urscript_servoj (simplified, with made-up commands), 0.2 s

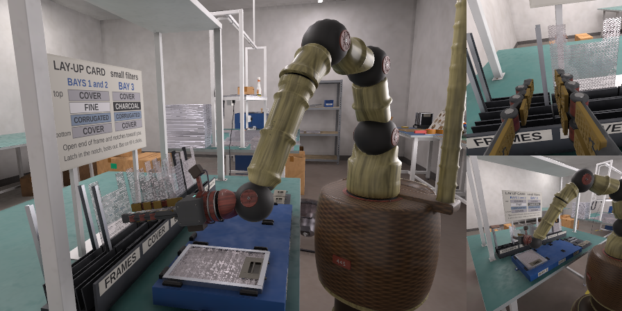R joints -2 22 47 80 -116 64 -24, 753 -196 901, 59 -79 -18, -81 -59 -6, 31. Torso joints 109. Base. Camera 1003 461 1152, -63 -76 -17, -77 64 -2
servoj([-0.0384, 0.3859, 0.8234, 1.3955, -2.0222, 1.1204, -0.4171])
rq_move(195)
set_torso([0.109])
set_base([0.000, 0.000, 0.0000])

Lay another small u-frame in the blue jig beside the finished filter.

servoj([-0.0241, 0.3951, 0.8284, 1.3963, -2.0779, 1.1293, -0.4464])
set_base([0.000, 0.000, -0.0002])
